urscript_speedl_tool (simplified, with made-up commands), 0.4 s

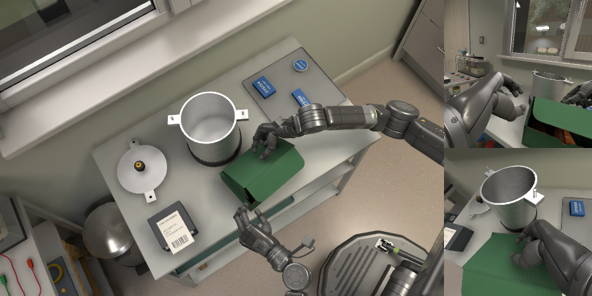R -1 1149 458, -43 71 -56, -53 31 79, 12, tips 15 27 124, 15 66 126, 7 43 74, -10 40 66, -22 39 60. L -30 1111 267, -16 52 84, 87 48 -13, 24, tips 15 -27 124, 24 -66 125, 7 -66 125, -10 -40 66, -22 -39 60. Base. Camera 1294, -9 92 38, 99 10 0

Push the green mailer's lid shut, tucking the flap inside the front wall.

right: speedl(in_tool([0.000, 0.000, 0.000, 0.00, 0.00, 0.00]), a=5)
right: rq_move(217)
right: set_thumb([-0.002, 0.000, 0.000])
right: set_index([0.000, 0.000, 0.000])
right: set_middle([0.000, 0.000, 0.000])
right: set_ring([0.000, 0.000, 0.000])
right: set_little([0.000, 0.000, 0.000])
left: speedl(in_tool([0.073, 0.066, 0.034, -0.13, -0.37, 0.56]), a=5)
left: rq_move(192)
left: set_thumb([0.000, 0.000, 0.000])
left: set_index([0.000, 0.000, 0.000])
left: set_middle([0.000, 0.000, 0.000])
left: set_ring([0.000, 0.000, 0.000])
left: set_little([0.000, 0.000, 0.000])
set_base([0.000, 0.000, 0.000])
